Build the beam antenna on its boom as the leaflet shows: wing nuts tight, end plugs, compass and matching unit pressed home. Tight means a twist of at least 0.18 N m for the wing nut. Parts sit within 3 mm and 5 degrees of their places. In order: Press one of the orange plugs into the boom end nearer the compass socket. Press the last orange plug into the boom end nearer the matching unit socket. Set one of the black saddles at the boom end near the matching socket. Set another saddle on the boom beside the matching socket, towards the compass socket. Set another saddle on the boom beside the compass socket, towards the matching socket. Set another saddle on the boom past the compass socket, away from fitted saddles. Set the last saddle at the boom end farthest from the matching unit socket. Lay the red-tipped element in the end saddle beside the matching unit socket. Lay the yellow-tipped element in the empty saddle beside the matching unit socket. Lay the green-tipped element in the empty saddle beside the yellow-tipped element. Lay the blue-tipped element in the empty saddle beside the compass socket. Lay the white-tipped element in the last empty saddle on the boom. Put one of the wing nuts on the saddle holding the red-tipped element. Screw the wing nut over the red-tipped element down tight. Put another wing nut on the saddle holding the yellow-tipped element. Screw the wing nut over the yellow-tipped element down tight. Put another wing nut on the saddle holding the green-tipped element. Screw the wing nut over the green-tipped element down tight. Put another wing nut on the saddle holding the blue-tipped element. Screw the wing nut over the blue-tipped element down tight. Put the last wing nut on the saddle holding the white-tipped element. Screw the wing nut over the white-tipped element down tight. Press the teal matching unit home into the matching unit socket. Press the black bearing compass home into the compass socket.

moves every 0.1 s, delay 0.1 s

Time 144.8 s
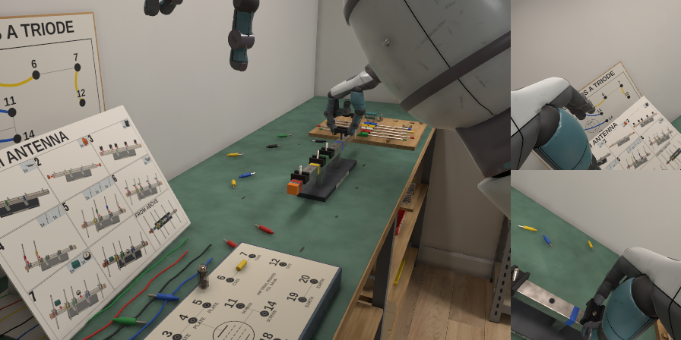C522 R562594567498600501411497546017t523533653i523583654m509556579e678514623 L483513400466591525573542446119t521514652i530370654m506370654e583557328

R500506500
R500506500
R500506500
R500506500
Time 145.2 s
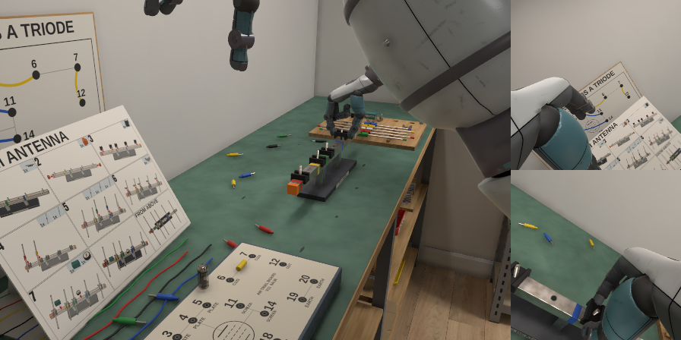C522 R562597567498600501411497546017t523533653i523583654m509556579e678515623 L483513400466591525573542446119t521514652i530370654m506370654e583557328

R500506500
R500505500
R500505500
R500505500
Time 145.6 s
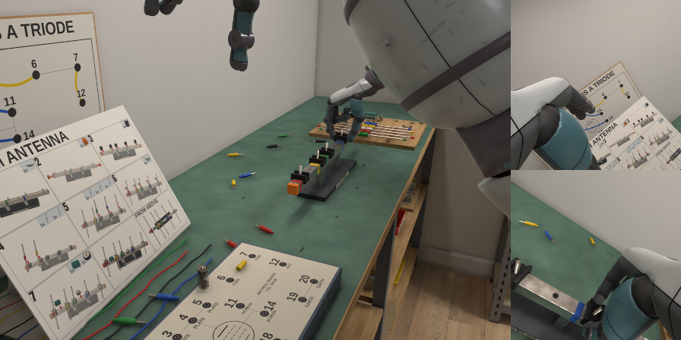C522 R562599567498600501411497546017t522533653i523583654m509556579e678516622 L483513400466591525573542446119t521514652i530370654m506370654e583557328

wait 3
Rt501515496i502485496
Rt500505499i500495499
Rt500499500i500501500
hold
Rt500499500
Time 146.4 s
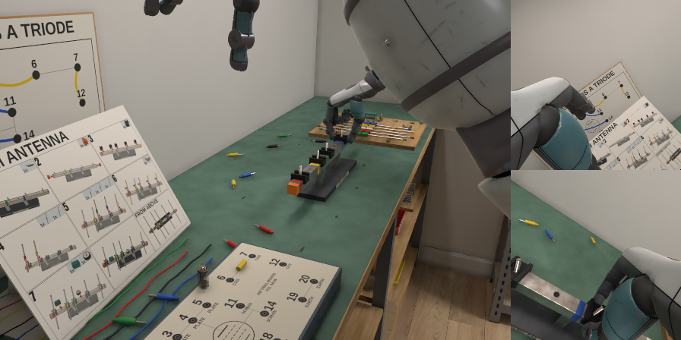C522 R562600567498600501411497546020t522531653i523585655m509556579e677517622 L484513400466591525573542446119t521514652i530370654m506370654e583557328

Rt500499500i500501500
Rt501497500i500502500
Rt500493500i499506500m500499504
Rt500494500m500498508
Rt499497500i499503500m500498509
R500499500m499499509
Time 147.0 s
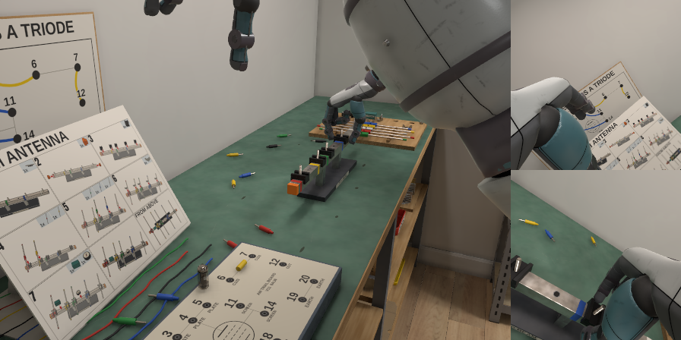C522 R562600567498600501412497546027t522525653i522590655m509555582e677517622 L483513400466591525573542446119t521514652i530370654m506370654e583557328

R500495500m499500506
R500489500m500501504
R501481503500501499500m500501502e502488502
R503475508e507485503
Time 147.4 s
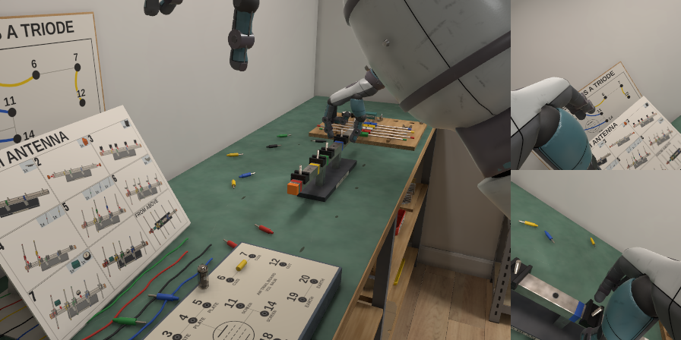C522 R562598567498600501411497546027t522525653i522591655m508554591e678516623 L483513400466591525573542446119t521514652i530370654m506370654e583557328

R506476521500502500500m500500501e519485504
R511481534500503500500e530488505
R515486546500504500500e538489505
R517489553500504500500e540492503
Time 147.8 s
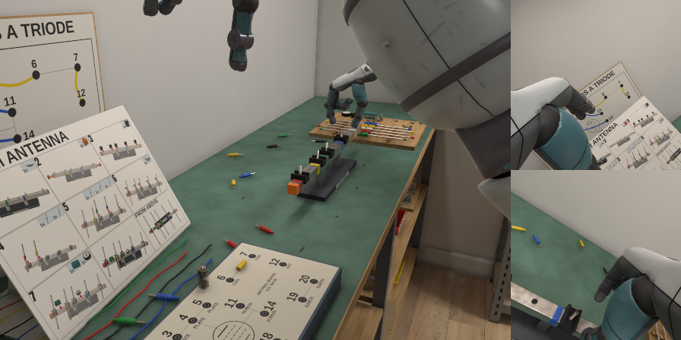C522 R564589575498600502413497549027t522525653i522591655m509554593e685510624 L483513400466591525573542446119t521514652i530370654m506370654e583557328

R516489556500504500500e540491502
R516490555500505500500e536493500
R516492554500505500500e533494499
R517494555500505500500e532494498
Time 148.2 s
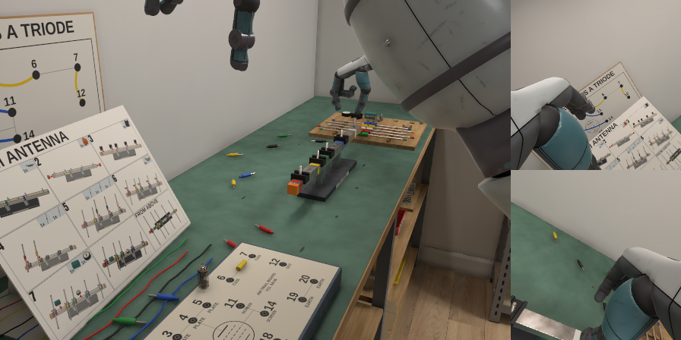C522 R571584597498600502416498554027t522525653i522591655m509554593e701507625 L484513401466591525573542446119t521514652i530370654m506370654e583557328

R517497556500504500500e530495498
R517499556501504500500e526498497
R517500555501505500500e523499497
R517499556500505501500e521496497
